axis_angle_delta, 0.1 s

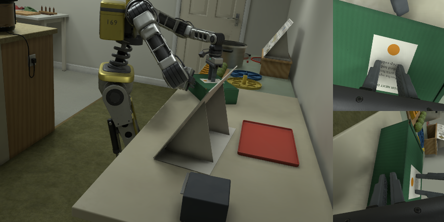R 355 7 61, 57 65 -50, 33 38 86, 8. L 459 31 94, 1 0 -100, -16 99 0, 30. Base. Camera -35 -1641 542, 15 92 -36, 99 -12 10

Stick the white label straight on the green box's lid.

right position: 0.2 0.0 0.0; rotation: -0.07 -0.62 -0.78 0.1; gripper: 0.9
left position: -2.6 -0.3 -0.4; rotation: -0.11 0.99 -0.03 0.5
